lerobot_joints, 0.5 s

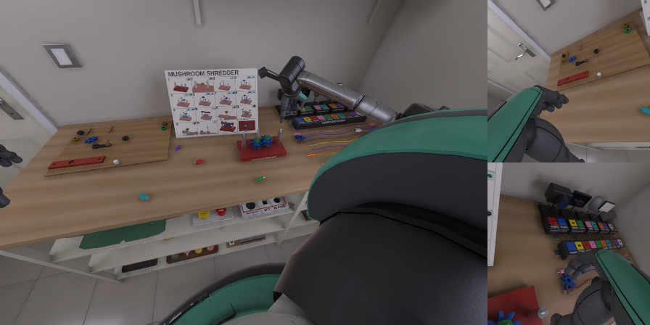R joints 23 76 -17 97 -138 90 -101, 450 -557 166, 0 2 -100, 34 -94 -2, 61, tips 15 8 124, 24 84 125, 6 84 125, -10 40 66, -21 39 59. L joints 53 41 -30 118 45 -104 42, 486 191 279, 0 0 -100, -100 0 0, 96, tips 15 12 123, 21 -106 124, 4 -106 125, -13 -107 122, -28 -104 102. Torso joints 352. Base. Head -37 46. Camera 78 -47 528, 53 -42 -74, -60 -80 2
{"right_j1.pos": 23.3, "right_j2.pos": 75.9, "right_j3.pos": -17.0, "right_j4.pos": 97.0, "right_j5.pos": -137.9, "right_j6.pos": 90.0, "right_j7.pos": -100.7, "right_grip.pos": 63, "right_thumb_x.pos": 14.7, "right_thumb_y.pos": 8.5, "right_thumb_z.pos": 124.1, "right_index_x.pos": 23.8, "right_index_y.pos": 84.4, "right_index_z.pos": 124.8, "right_middle_x.pos": 6.0, "right_middle_y.pos": 84.5, "right_middle_z.pos": 125.1, "right_ring_x.pos": -9.5, "right_ring_y.pos": 40.0, "right_ring_z.pos": 65.9, "right_little_x.pos": -20.9, "right_little_y.pos": 39.3, "right_little_z.pos": 59.3, "left_j1.pos": 53.2, "left_j2.pos": 41.5, "left_j3.pos": -30.0, "left_j4.pos": 118.1, "left_j5.pos": 44.5, "left_j6.pos": -104.2, "left_j7.pos": 41.7, "left_grip.pos": 100, "left_thumb_x.pos": 15.0, "left_thumb_y.pos": 12.0, "left_thumb_z.pos": 123.1, "left_index_x.pos": 21.1, "left_index_y.pos": -105.6, "left_index_z.pos": 124.2, "left_middle_x.pos": 4.0, "left_middle_y.pos": -106.2, "left_middle_z.pos": 125.3, "left_ring_x.pos": -12.5, "left_ring_y.pos": -106.9, "left_ring_z.pos": 121.5, "left_little_x.pos": -28.1, "left_little_y.pos": -104.4, "left_little_z.pos": 102.2, "t1.pos": 351.6, "forward.pos": 0.0, "left.pos": 0.0, "turn_left.pos": 0.0, "pan.pos": -37.1, "tilt.pos": 45.9}

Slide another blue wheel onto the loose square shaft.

{"right_j1.pos": 24.0, "right_j2.pos": 75.2, "right_j3.pos": -17.3, "right_j4.pos": 95.9, "right_j5.pos": -138.2, "right_j6.pos": 89.7, "right_j7.pos": -101.5, "right_grip.pos": 63, "right_thumb_x.pos": 14.8, "right_thumb_y.pos": 9.0, "right_thumb_z.pos": 124.1, "right_index_x.pos": 23.7, "right_index_y.pos": 84.6, "right_index_z.pos": 124.8, "right_middle_x.pos": 6.0, "right_middle_y.pos": 84.7, "right_middle_z.pos": 125.1, "right_ring_x.pos": -9.6, "right_ring_y.pos": 40.0, "right_ring_z.pos": 65.5, "right_little_x.pos": -20.7, "right_little_y.pos": 39.3, "right_little_z.pos": 59.0, "left_j1.pos": 53.8, "left_j2.pos": 40.8, "left_j3.pos": -30.8, "left_j4.pos": 117.4, "left_j5.pos": 44.1, "left_j6.pos": -104.5, "left_j7.pos": 41.6, "left_grip.pos": 100, "left_thumb_x.pos": 15.0, "left_thumb_y.pos": 12.0, "left_thumb_z.pos": 123.1, "left_index_x.pos": 21.1, "left_index_y.pos": -105.6, "left_index_z.pos": 124.2, "left_middle_x.pos": 4.0, "left_middle_y.pos": -106.2, "left_middle_z.pos": 125.3, "left_ring_x.pos": -12.6, "left_ring_y.pos": -106.9, "left_ring_z.pos": 121.5, "left_little_x.pos": -28.1, "left_little_y.pos": -104.4, "left_little_z.pos": 102.2, "t1.pos": 351.6, "forward.pos": 15.4, "left.pos": -24.4, "turn_left.pos": -3.7, "pan.pos": -37.2, "tilt.pos": 45.8}
